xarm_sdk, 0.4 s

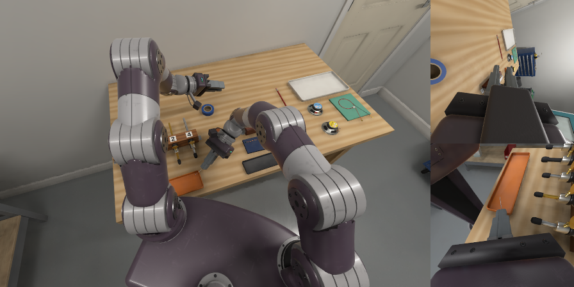R 291 152 900, -72 38 -57, 47 88 0, 0. L 595 187 1027, 62 -69 -37, -13 -56 82, 15. Camera 9 23 1561, 50 16 -85, 30 -95 0
right.set_servo_cartesian([291.3, 152.0, 900.3, -180.0, -55.0, 152.2])
right.set_gripper_position(0)
left.set_servo_cartesian([594.6, 186.7, 1026.9, 114.4, -25.7, 30.8])
left.set_gripper_position(133)

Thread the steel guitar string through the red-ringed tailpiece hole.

right.set_servo_cartesian([298.7, 142.5, 940.0, -180.0, -55.0, 148.6])
left.set_servo_cartesian([594.4, 186.7, 1027.0, 114.4, -25.7, 30.8])
